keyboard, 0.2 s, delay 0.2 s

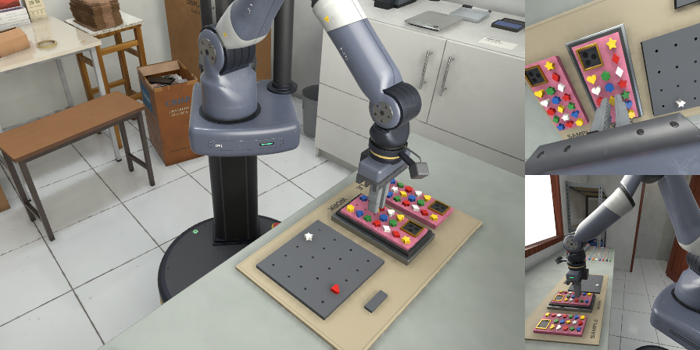R 231 585 698, 0 100 0, -71 0 -70, 12. Base. Camera 1470, 0 59 81, 100 1 0

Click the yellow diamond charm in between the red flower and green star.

> f1 x4
